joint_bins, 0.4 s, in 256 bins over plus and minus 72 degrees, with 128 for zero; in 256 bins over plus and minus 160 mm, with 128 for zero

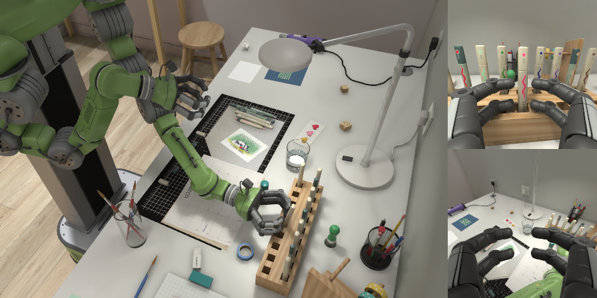R joints -20 -35 93 92 46 -103 115, 502 20 313, 74 52 -42, 58 -82 0, 26, tips 18 -21 131, 18 21 130, -18 21 130, -18 -21 131. L joints -32 26 41 11 60 33 15, 785 -108 86, 100 -9 -1, -9 -100 0, 23, tips 19 20 130, 18 -19 130, -18 -20 130, -18 20 130. Torso joints 524. Base. Camera 887 -674 973, -30 61 -73, 91 41 -4

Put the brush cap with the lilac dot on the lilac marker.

128 128 126 129 128 129 128 52 128 128 128 128 128 128 128 128 128 128 128 128 128 103 154 137 146 119 105 95 127 138 130 128 117 131 128 118 131 128 138 131 131 128 128 128
